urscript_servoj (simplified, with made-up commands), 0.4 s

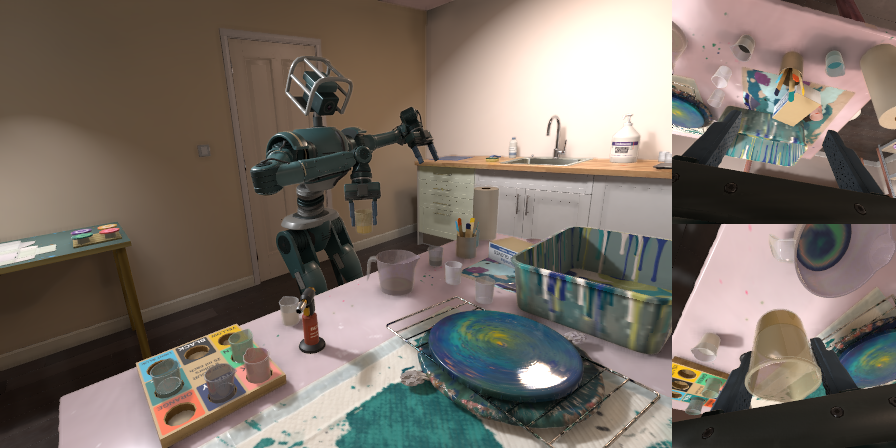R joints 77 56 -75 121 -112 105 -68, 429 -275 251, 20 -26 -94, 79 61 0, 55. L joints 108 73 -82 132 89 -84 46, 408 246 389, 49 -13 -86, 26 97 0, 87. Torso joints 424. Base. Camera 1028 -1139 539, -61 74 -26, 78 62 -7
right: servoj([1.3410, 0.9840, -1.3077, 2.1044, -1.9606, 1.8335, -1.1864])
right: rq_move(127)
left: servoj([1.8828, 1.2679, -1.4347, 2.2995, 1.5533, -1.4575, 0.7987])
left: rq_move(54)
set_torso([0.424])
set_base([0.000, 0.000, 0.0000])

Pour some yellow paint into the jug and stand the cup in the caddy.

right: servoj([1.3313, 0.6846, -1.4574, 1.9068, -2.0418, 1.7905, -0.9633])
right: rq_move(142)
set_base([0.000, 0.000, -0.0002])
